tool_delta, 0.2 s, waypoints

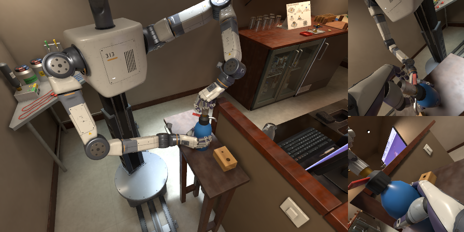R 136 711 665, 73 8 68, 68 0 -73, 89, tips 15 -3 125, 21 104 124, 4 99 126, -12 101 123, -28 105 101. L 136 541 662, 1 100 0, 97 -1 23, 47, tips 15 -16 125, 24 -78 126, 6 -77 125, -10 -40 63, -21 -39 57. Base. Camera 820, -2 66 75, 100 3 0

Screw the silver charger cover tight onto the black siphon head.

R500500500500500500485t501535501i499479504m501484499r500492501 L499500500500500443499t500500500i500500500r500499502l500500503 B500500500
